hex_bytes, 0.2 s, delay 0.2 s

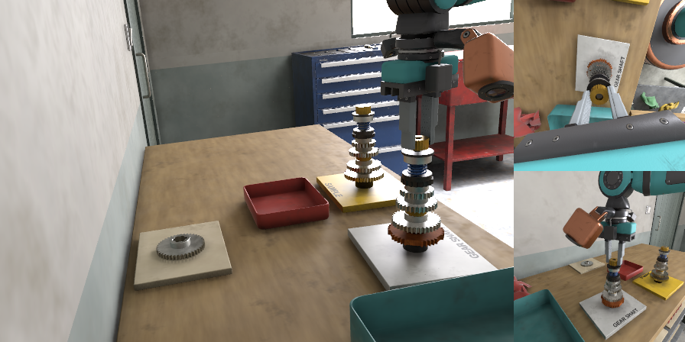R 232 198 692, 0 100 0, 88 0 48, 30. Camera 402, -3 32 95, 100 8 0

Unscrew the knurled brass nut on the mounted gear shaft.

7F97FE7FF8037F82ACFFF
